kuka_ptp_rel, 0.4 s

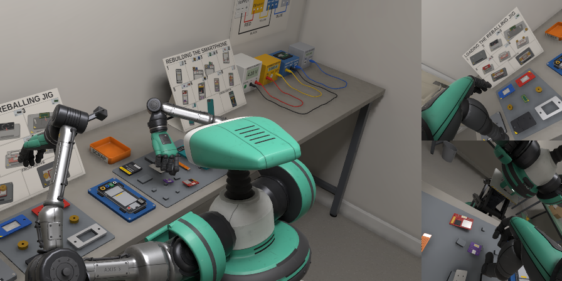R joints 104 38 -82 76 124 -115 -117, 498 -173 49, -2 8 -100, -96 27 4, 18, tips 17 24 106, 17 70 108, 6 43 74, -10 41 66, -21 39 59. L joints 144 74 -83 112 94 -98 38, 458 301 281, 0 0 -100, -100 0 0, 96, tips 15 12 123, 21 -106 124, 4 -106 125, -13 -107 122, -28 -104 102. Torso joints 148. Base. Camera -490 939 1055, 51 -70 -50, -75 -65 12

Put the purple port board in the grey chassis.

R: PTP_REL {A1 5.21, A2 -0.37, A3 -11.49, A4 -0.55, A5 2.95, A6 3.15, A7 -9.05}
R: GRIP(17.9)
L: PTP_REL {A1 0.14, A2 -0.08, A3 0.10, A4 -0.11, A5 0.06, A6 -0.14, A7 -0.02}
SET_torso({t1 -0.8})
